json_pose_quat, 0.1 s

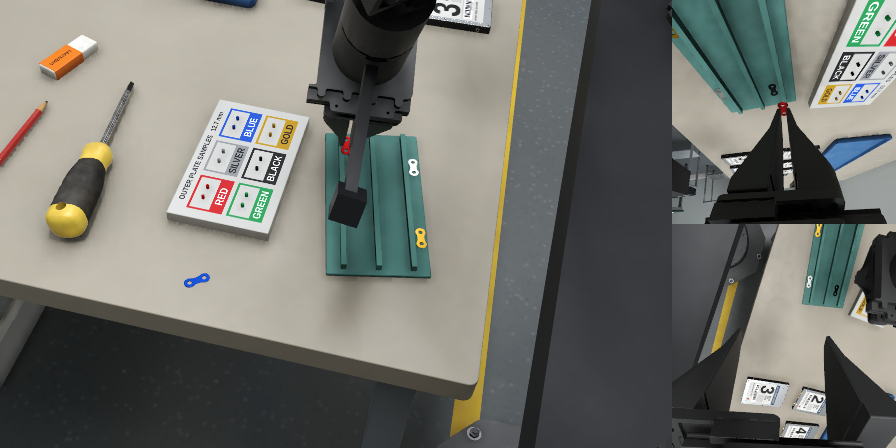R 242 -101 197, 9 21 -97, 93 33 16, 75. L 360 5 62, 20 -46 -87, 96 26 9, 5. Camera 255 495 548, 14 -62 -77, -95 -29 6
{"right": {"position": [0.242, -0.101, 0.197], "rotation": [0.021, -0.567, -0.816, -0.113], "gripper": 0.075}, "left": {"position": [0.360, 0.005, 0.062], "rotation": [0.228, 0.596, 0.760, -0.121], "gripper": 0.005}}

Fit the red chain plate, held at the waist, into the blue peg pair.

{"left": {"position": [0.399, -0.005, 0.062], "rotation": [0.242, 0.619, 0.741, -0.098], "gripper": 0.003}}
